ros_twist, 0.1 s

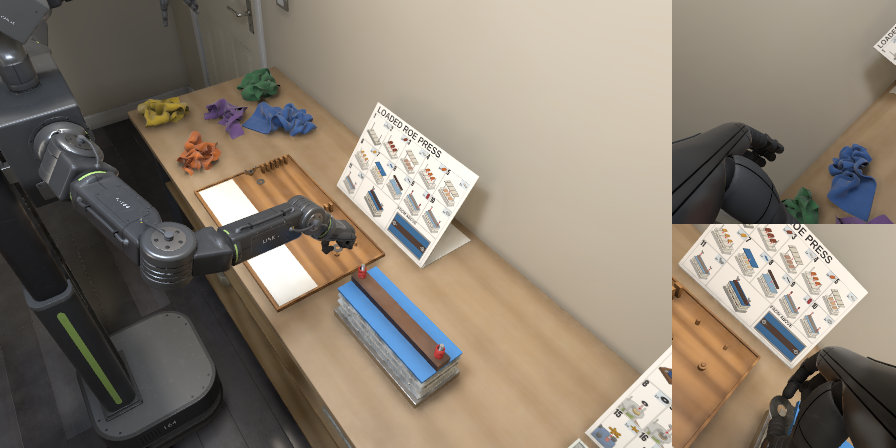R 531 -474 173, -1 0 -100, 100 2 -1, 12, tips 15 22 90, 15 55 92, 5 38 53, -9 35 47, -18 35 43. L 512 345 452, 20 -2 -98, -98 9 -20, 81, tips 13 10 103, 18 -89 104, 3 -90 105, -11 -90 102, -24 -88 86. Base. Camera 78 -1148 1082, 39 58 -71, 83 -55 0

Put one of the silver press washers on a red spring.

right_twist: {linear: {x: 0.044, y: -0.170, z: 0.021}, angular: {x: 0.00, y: 0.00, z: 0.00}}
right_gripper: {position: 0.000}
right_thumb: {thumb_x: 0.000, thumb_y: 0.000, thumb_z: 0.000}
right_index: {index_x: 0.000, index_y: 0.000, index_z: 0.000}
right_middle: {middle_x: 0.000, middle_y: 0.000, middle_z: 0.000}
right_ring: {ring_x: 0.000, ring_y: 0.000, ring_z: 0.000}
right_little: {little_x: 0.000, little_y: 0.000, little_z: 0.000}
left_twist: {linear: {x: 0.000, y: 0.000, z: 0.000}, angular: {x: 0.00, y: 0.00, z: 0.00}}
left_gripper: {position: 0.081}
left_thumb: {thumb_x: 0.000, thumb_y: 0.000, thumb_z: 0.000}
left_index: {index_x: 0.000, index_y: 0.000, index_z: 0.000}
left_middle: {middle_x: 0.000, middle_y: 0.000, middle_z: 0.000}
left_ring: {ring_x: 0.000, ring_y: 0.000, ring_z: 0.000}
left_little: {little_x: 0.000, little_y: 0.000, little_z: 0.000}
cmd_vel: {linear: {x: 0.000, y: 0.000}, angular: {z: 0.00}}
